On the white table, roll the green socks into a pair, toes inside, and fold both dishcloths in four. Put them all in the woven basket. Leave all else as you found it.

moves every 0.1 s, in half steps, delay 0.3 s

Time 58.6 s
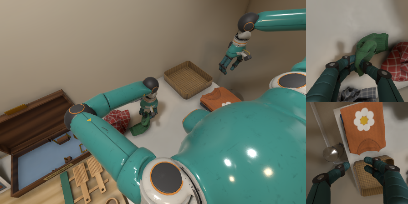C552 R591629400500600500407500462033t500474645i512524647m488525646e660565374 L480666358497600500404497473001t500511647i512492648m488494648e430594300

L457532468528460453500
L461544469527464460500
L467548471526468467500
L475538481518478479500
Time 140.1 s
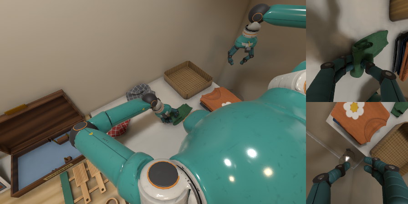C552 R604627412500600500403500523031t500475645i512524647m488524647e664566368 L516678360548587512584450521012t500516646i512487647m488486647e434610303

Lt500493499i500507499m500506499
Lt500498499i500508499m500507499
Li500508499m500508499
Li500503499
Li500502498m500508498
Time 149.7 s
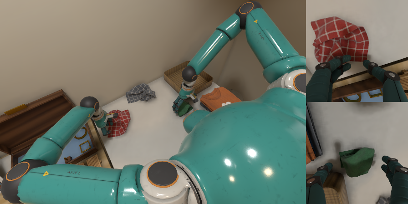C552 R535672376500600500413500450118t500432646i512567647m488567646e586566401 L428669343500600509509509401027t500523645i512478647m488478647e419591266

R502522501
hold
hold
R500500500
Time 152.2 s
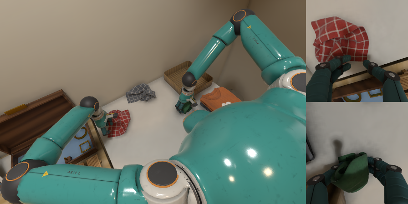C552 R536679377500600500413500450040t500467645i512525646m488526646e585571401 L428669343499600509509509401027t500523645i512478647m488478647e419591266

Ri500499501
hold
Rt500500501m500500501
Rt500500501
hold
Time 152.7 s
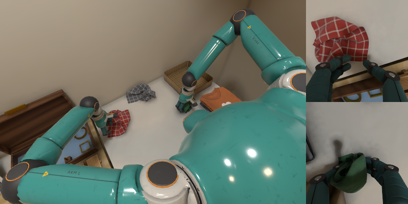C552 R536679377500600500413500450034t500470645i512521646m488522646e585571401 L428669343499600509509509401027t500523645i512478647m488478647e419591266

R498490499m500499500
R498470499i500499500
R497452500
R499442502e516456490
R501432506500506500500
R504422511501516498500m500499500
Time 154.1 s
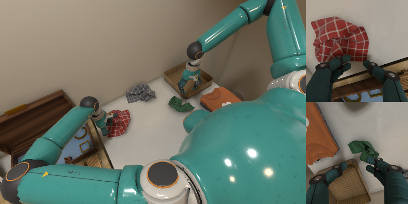C552 R541644388500600500401500487046t500467645i512531647m488531647e607550395 L428668343499600509509509401027t500523645i512478647m488478647e419590266

R551502591501562498500e534506496
R548508588501560498500
R547514585501560498500
R548522581503560500500
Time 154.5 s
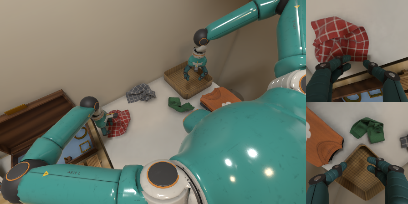C552 R551642407500600500406500533047t500467645i512532646m488532647e618552395 L428669343499600509509509401027t500523645i512478647m488478647e419590266

R544530573503556500500
R539532564500548500500
R529526548500534500500e507526508
R513512523503514500500
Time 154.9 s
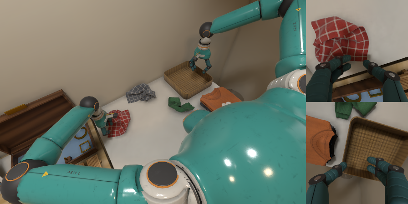C552 R562646426500600500431500572047t500467645i512532646m488532647e621557396 L428669343499600509509509401027t500523645i512478647m488478647e419590266

R503502505
hold
R498500499500500500500 L500500500
R493500489500492500500t500505500i500495500m500495500
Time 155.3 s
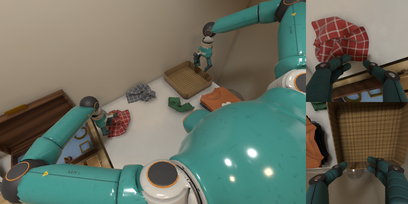C552 R567650434500600500447500585047t500467645i512532646m488532647e622560397 L428668343499600509509509401027t500523645i512478647m488478647e419590266

R482498465500472500500
R472496445500454500500t500505500m500495500
R468496434500444500500t500502500i500499500m500499500
R464496429499438502500t500505499i500496499m500496499
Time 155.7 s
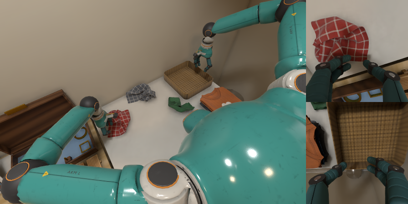C552 R566651432500600500443500582044t500469646i512530647m488530647e622560396 L428669343500600509509509401027t500523645i512478647m488478647e419590267

R463498428497436500500t500501500i500499500m500499500e484488500
R462502425498436499500t500504499i500497499m500496499
R464510423500438500500t500499500i500500501m500500501
R464514426499438502500
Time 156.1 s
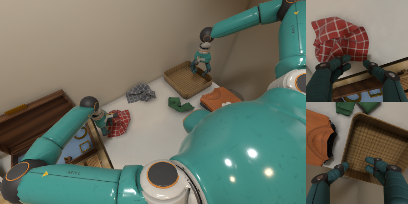C552 R558650417500600500413500550035t500474645i512527646m488526646e621558396 L428669343499600509509509401027t500523645i512478647m488478647e419590267

R465520424497438500500
R465522424500438500500e453502509
R466526427500438500500e448502508
R472532438497444500500e448510508
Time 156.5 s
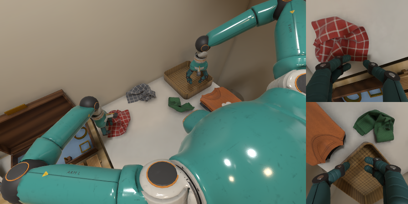C552 R550652401500600500400500503034t500474645i512526647m488526647e614558398 L428668343499600509509509401027t500523645i512478647m488478647e419591266

R479542453497458500500
R485548468499470502500
R490544480499478502500
R495534486500486500500
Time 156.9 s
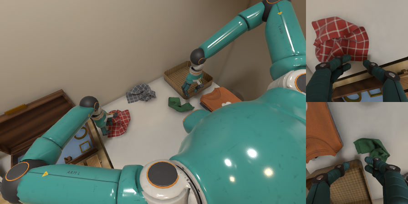C552 R543659386501600500408501460035t500474645i512526647m488526647e602560400 L428669343500600509509509401027t500523645i512478647m488478647e419591267

R498518493
hold
hold
R508518503496500505500
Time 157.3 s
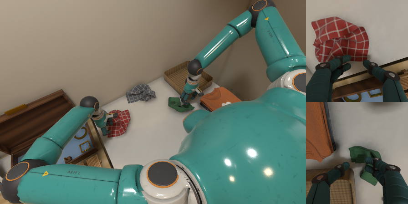C552 R542667382500600500415500447035t500474645i512526647m488526647e597565401 L428669343499600509509509401027t500523645i512478647m488478647e419590266

R511538506495500509500
R511544506495500509500
R508538503494500508500
R504534501496500505500
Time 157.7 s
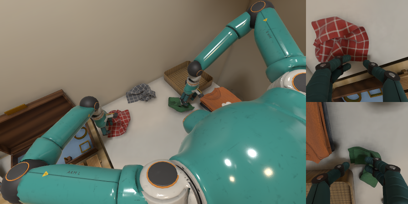C552 R542670382498600498415498447035t500474645i512526647m488526647e600568402 L428669343500600509509509401027t500523645i512478647m488478647e419590266

R503528502
R502514501499500502500
R500504500
hold
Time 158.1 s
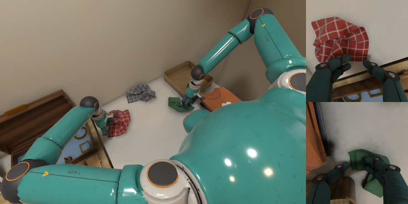C552 R544679383493600496416492447035t500474645i512526647m488526647e602573403 L428669343499600509509509401027t500523645i512478647m488478647e419590266

hold
Ri500500499m500500499
Rt500499501
Rt500504501i500494500m500494500
Ri500496500m500495500
Rt500505500i500496500
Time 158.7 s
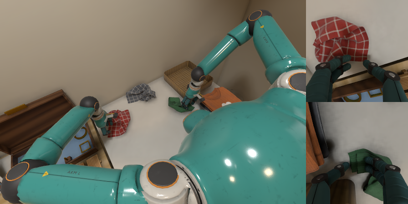C552 R544679383493600495416491447035t500473645i512526646m488526646e602574403 L428669343500600509509509401027t500523645i512478647m488478647e419591267

Rt500506500i500495500m500495500
Rt500506500m500495500
Rt500505500i500495500m500495500
Rt500505500i500495500m500495500
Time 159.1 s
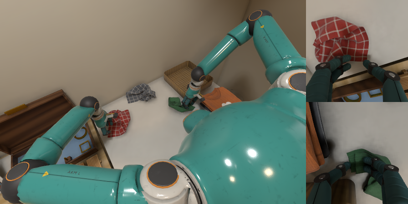C552 R544679383493600495416492447026t500478646i512522646m488521647e602574403 L428669343500600509509509401027t500523645i512478647m488478647e419591267

Rt500505500i500495500m500495500
Rt500505500i500495500m500495500
Rt500505500i500495500m500495500
Rt500505500i500495500m500495500
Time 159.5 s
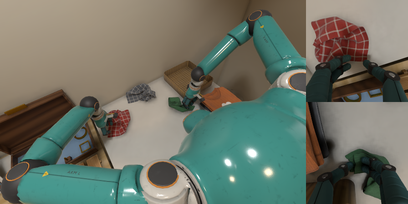C552 R544679383493600495416491447015t500484646i512516647m488516647e602574403 L428669343500600509509509401027t500523645i512478647m488478647e419591266

Rt500505500i500495500m500495500
Rt500505500i500495500m500495500
Rt500506500i500495500m500495500
Rt500506500i500495500m500495500
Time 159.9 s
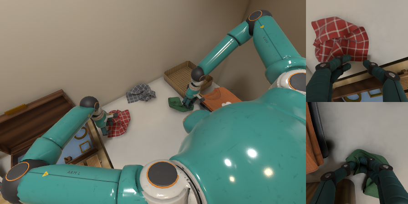C552 R543679383493600495416491447005t500489646i512511647m488511647e602574403 L428669343499600509509509401027t500523645i512478647m488478647e419590266

Rt500507500i500494500m500494500
Rt500503499i500493500m500494500
Rt500504498i500497499m500497499
Rt500511495i500492497m500492497
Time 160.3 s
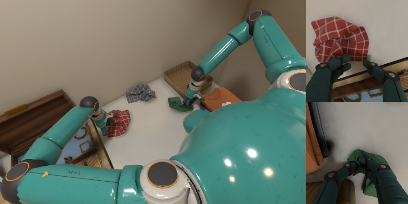C552 R543679383492600495416491447000t500492647i512509648m488508648e602574403 L428669343499600509509509401027t500523645i512478647m488478647e419590266

Rt500518492i500488494m500488494
Rt500521490i500485493m500485493
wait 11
R498478499502500497500e495478496
R494450498504500495500e496460492
R488430496504500495500e499452489
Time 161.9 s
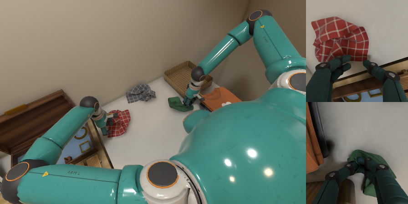C552 R543679383492600495416491447000t500494647i512507648m488507647e602574403 L428669343499600509509509401027t500523645i512478647m488478647e419590266

R485422493502500494500e498450486
R479410491e496446482
R472402491502500497500 L498496499500496500500
R470402489504500495500 L488480486496480499500
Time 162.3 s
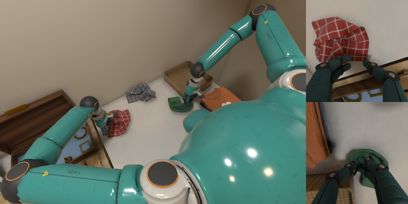C552 R542668382495600497415495447000t500494647i512507648m488507647e602564401 L428669343499600509509509401027t500523645i512478647m488478647e419590266

R467398490502500494500 L476456476493460499500
R465396486e487446475 L471446469490446497500
R465400483500500497500 L470446464490440497500
R464400482501500498500 L471452462492436497500
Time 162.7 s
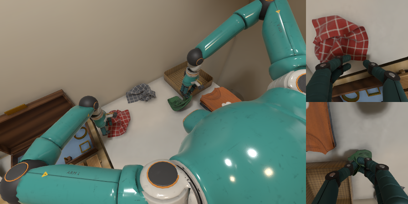C552 R536646380498600500415498447000t500494647i512507648m488507647e600552397 L426665341499600507520507402027t500523645i512478647m488478647e419588264

R463402479 L476460463497434498500
R460404474 L478470463498436499500
R455410470e463460469 L481476462498436499500
R447424464 L481478462500436500500
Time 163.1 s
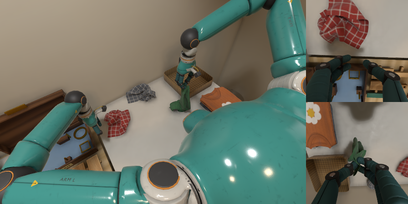C552 R528623376500600500415500447000t500494647i512507648m488507647e597542391 L420654333500600501562501422027t500523645i512478647m488478647e420582258

R438438456 L483480464499436502500
R428454449 L485484468497444500500
R421464446e418484461 L487484475500456500500
R417474440e416486455 L494490485500476500500
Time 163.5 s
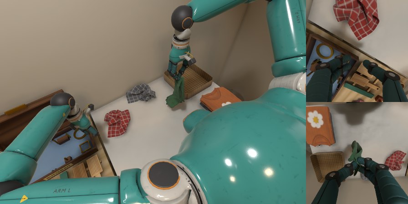C552 R518604368500600500415500447000t500494647i512507648m488507647e587535385 L416648325500600501592500461027t500523645i512478647m488478647e421578250

R415478436e411492448
R414484438e411500445 L500500500500500500500
R414488438e415508443 Le500494503
R416494439e419514441
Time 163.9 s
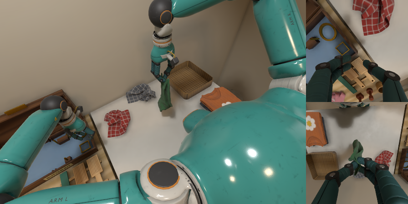C552 R500597356500600500415501447000t500494647i512507648m488507647e568532375 L414646320500600500599500486027t500523645i512478647m488478647e422576247

R420498443e427518440
R433506453e435522447
R446508462
R460514474
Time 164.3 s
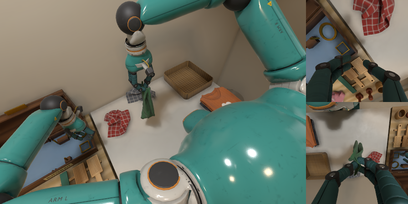C552 R481594342501600500415501447000t500494647i512507648m488507647e550535362 L414646320500600500599500486027t500523645i512478647m488478647e422575247

R472508481
R485506490
hold
R500500500
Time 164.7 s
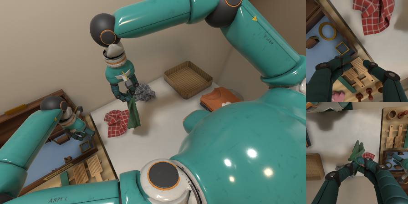C552 R470596334500600500415501447000t500494647i512507648m488507647e541540354 L414646320500600500599500486027t500523645i512478647m488478647e422575247

hold
hold
hold
hold
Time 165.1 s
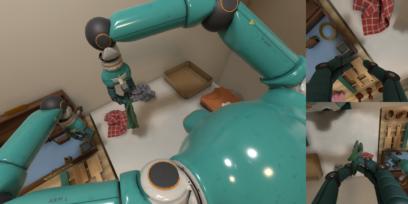C552 R469597334500600500415500447000t500494647i512507648m488507647e540540353 L414646320500600500599500486027t500523645i512478647m488478647e422575247

hold
hold
hold
hold
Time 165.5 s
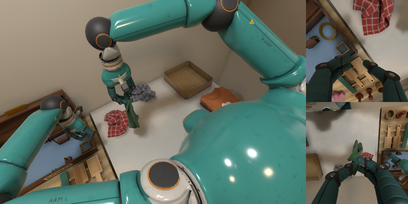C552 R469597334500600500415500447000t500494647i512507648m488507647e540540353 L414646320500600500599500486027t500523645i512478647m488478647e422575247

hold
hold
hold
hold
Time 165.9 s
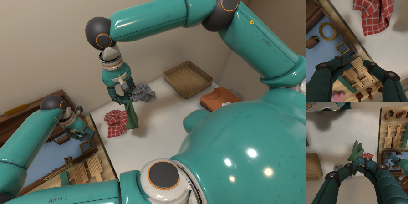C552 R469597334500600500415500447000t500494647i512507648m488507647e540540354 L414646320500600500599500486027t500523645i512478647m488478647e422575247

hold
hold
hold
hold
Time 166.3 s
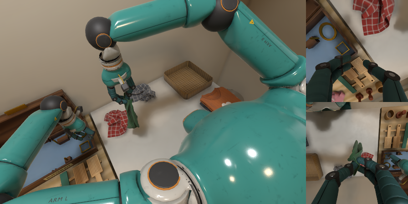C552 R469597334500600500415500447000t500494647i512507648m488507647e540540354 L414646320500600500599500486027t500523645i512478647m488478647e422575247

hold
hold
hold
hold
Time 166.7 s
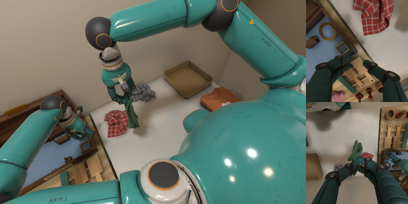C552 R469597334500600500415500447000t500494647i512507648m488507647e540540354 L414646320500600500599500486027t500523645i512478647m488478647e422575247

hold
R503532500
R506564499e499514517
R516578505e506512525
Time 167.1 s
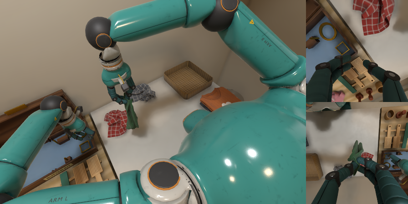C552 R469597334500600500415500447000t500494647i512507648m488507647e540540354 L414646320500600500599500486027t500523645i512478647m488478647e422575247

R529576512e514508534
R541576519496500505500e527506549 L500500500
R548576523494500508500
R552570528494500511500
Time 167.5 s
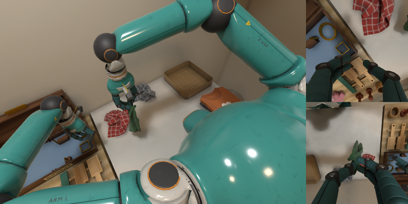C552 R471610334500600500415500447000t500494647i512507648m488507647e542542359 L414646320500600500599500486027t500523645i512478647m488478647e422575247

R555570530493500509500
R558568533491500511500e550510557
R558566533492500514500
R558566536490500515500
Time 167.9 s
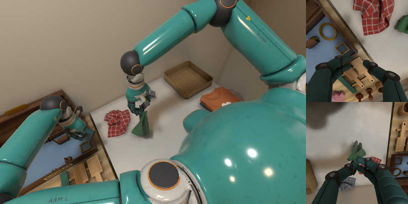C552 R482627340494600497416493447000t500494647i512507648m488507647e551545372 L414646320500600500599500486027t500523645i512478647m488478647e422575247

R558568536489500514500
R558564536492500514500e553522546
R560564537492500514500e553520539
R563564537490500515500e559528541
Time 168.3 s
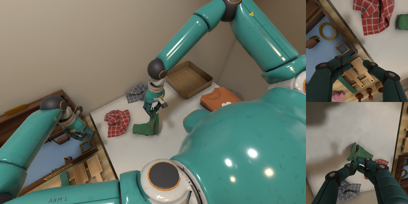C552 R495642347483598490417480448000t500494647i512507648m488507647e563549385 L414646320500600500599500486027t500523645i512478647m488478647e422575247

R562560538490500515500e564534542
R563562537489500514500e566542542
R562558538490500515500e572546538
R557552537490500515500e574546532
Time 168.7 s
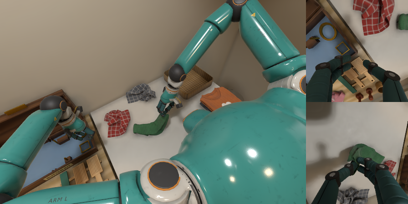C552 R508656355472594483420467450000t500494647i512507648m488507647e576555394 L414645320500600500599500486027t500523645i512478647m488478647e422575247

R555548533490500515500e582556529
R551540532492500514500e590560525
R548536530493500512500e589560516
R537532524494500511500e572550508
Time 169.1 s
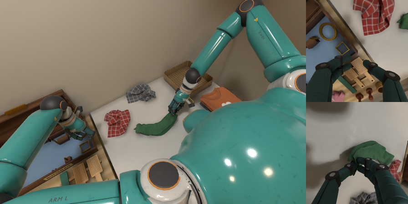C552 R520668363461589475425454453000t500494647i512507648m488507647e593566401 L414646320500600500599500486027t500523645i512478647m488478647e422575247

R528522519497500508500e554536502
R517514511e530520501
hold
hold
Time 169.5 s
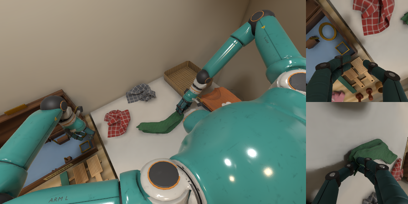C552 R529675369453583471429445455000t500494647i512507648m488507647e609577403 L414645320500600500599500486027t500523645i512478647m488478647e422575247

hold
hold
hold
hold
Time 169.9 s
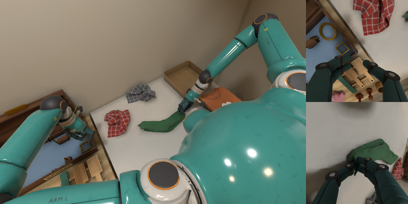C552 R531677370453583471430444456000t500494647i512507648m488507647e610578403 L414646320500600500599500486027t500523645i512478647m488478647e422575247

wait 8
Lt500503500i500497500m500497500
Rt500512493i500491495m500491495 Lt500507500i500494500m500493500
Rt500495497i500505498m500505498 Li500494500
Rt500481499i500517499m500517499
Rt500478500i500519500m500520500
Rt500481500i500517500m500518500
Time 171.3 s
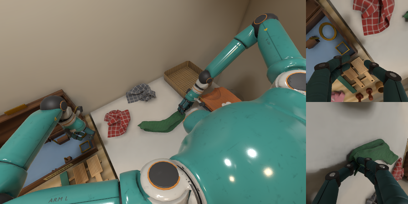C552 R531677370453583471430444456000t500493646i512508647m488507647e610577403 L414646320500600500599500486037t500528645i512474647m488473647e422575247

Rt500491500i500508500m500509500
Rm500503500
L502500501
R509486507502500497500 L524506511500496500500
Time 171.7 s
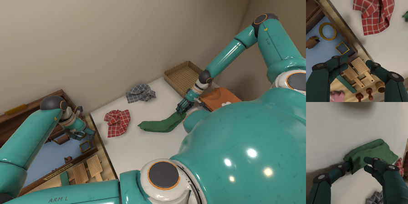C552 R531676370453583471430444456035t500474645i512526646m488527646e610577403 L414646320500600500599500486041t500530645i512472647m488471647e422575247

R522468514503500492500 L553512524500494500500
R528448517508500486500 L573516534500492500500
R528434517513500480500 L583518537500490500500
R529422518518500471500t500501500e503420477 L584520538500490500500
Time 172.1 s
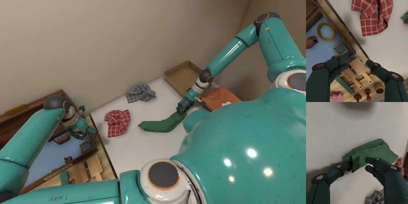C552 R533673371455585472428447455037t500472645i512527646m488527646e613574403 L419647323500600500599500489041t500530645i512472647m488471647e421576249

R532416520522500462500 L584522538501488498500
R544422525520502465500 L584526538501490498500e498518562
R558436533514504475500 L584530538500492500500
R572448541510506485500 L583532540500494500500
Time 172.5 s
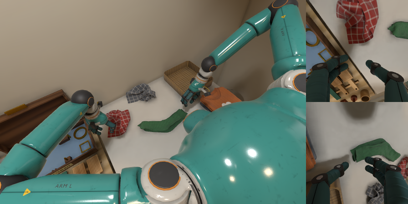C552 R541657375474595484419469450037t500472645i512527646m488527646e615558398 L438651331500600500600500497041t500530645i512472647m488471647e420581259

R581456546506508489500 L580536540500496500500
R585462547503508490500e591500462 L577540538
R587464548504508488500e586510458 L574540535500498500500
R587464548506510489500e587524457 L567536532501496498500
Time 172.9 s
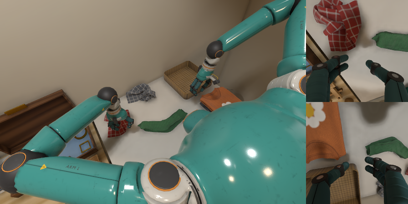C552 R556645384486599493414484452037t500473645i512527646m488527646e630553390 L456659340499600500600501502041t500530645i512472647m488471647e420587275

R587468548504510488500 L559536526
R586462549506508489500 L536518518
R583466547506508489500 L513508505
R575470541505508491500 L502500501500500500500
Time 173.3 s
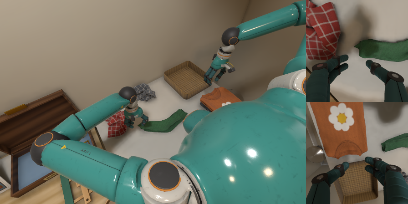C552 R575637394493600496410492457037t500473645i512527646m488527646e649557381 L471667347500600500600500504041t500530645i512472647m488471647e425594289

R566474536503506492500 L500500500
R541482525502504494500
R515494510
hold
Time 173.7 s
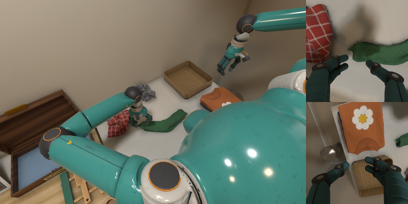C552 R592630403499600499408498462037t500473645i512527646m488527646e660563372 L473668348500600500600500504041t500530645i512472647m488471647e425595291

hold
L502528497500498500500t500502500i500498500m500498500
L505554494500496500500
L505558494
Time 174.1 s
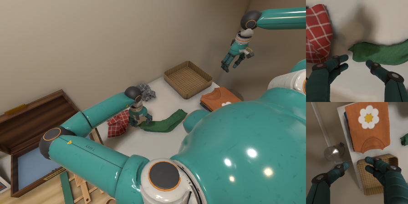C552 R594629404500600500407500463037t500473645i512527646m488527646e661563371 L473668348500600500600500504041t500530645i512472647m488471647e425595291

L501546496
L501528498
L501510498
hold
